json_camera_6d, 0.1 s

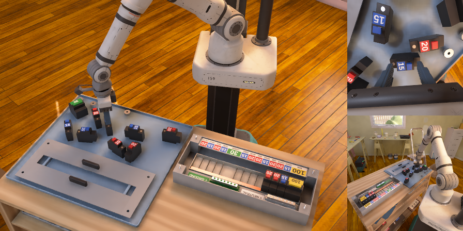R -262 3 1653, 2 73 68, -23 -66 71, 52. Base. Camera 2003, -2 -73 -68
{"arm": {"position": [-0.262, 0.003, 1.653], "rotation": [-0.973, 0.171, -0.154, -0.229, -0.661, 0.714], "gripper": 0.052}, "base": [0.000, 0.000, 0.000]}

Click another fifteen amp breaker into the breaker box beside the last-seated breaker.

{"arm": {"position": [-0.262, 0.011, 1.661], "rotation": [-0.973, 0.169, -0.155, -0.229, -0.661, 0.715], "gripper": 0.052}, "base": [0.000, 0.000, 0.000]}
